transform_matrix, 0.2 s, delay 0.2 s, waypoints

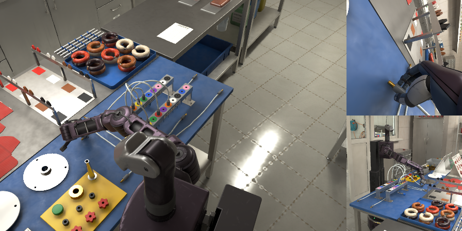R 623 -352 28, -22 -43 -88, 89 -46 0, 14, tips 13 23 105, 20 50 106, 6 49 106, -8 34 55, -18 32 49. Base. Camera -103 266 1077, 29 -62 -73, -91 -42 0
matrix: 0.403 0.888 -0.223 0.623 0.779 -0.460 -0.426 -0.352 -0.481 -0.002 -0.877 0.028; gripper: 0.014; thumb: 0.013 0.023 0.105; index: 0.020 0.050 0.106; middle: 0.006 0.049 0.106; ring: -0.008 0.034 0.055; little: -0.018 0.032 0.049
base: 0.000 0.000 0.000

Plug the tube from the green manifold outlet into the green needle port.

matrix: 0.403 0.888 -0.223 0.622 0.779 -0.460 -0.426 -0.352 -0.480 -0.002 -0.877 0.028; gripper: 0.000; thumb: 0.015 0.052 0.094; index: 0.017 0.035 0.100; middle: 0.004 0.038 0.099; ring: -0.008 0.034 0.052; little: -0.017 0.033 0.047
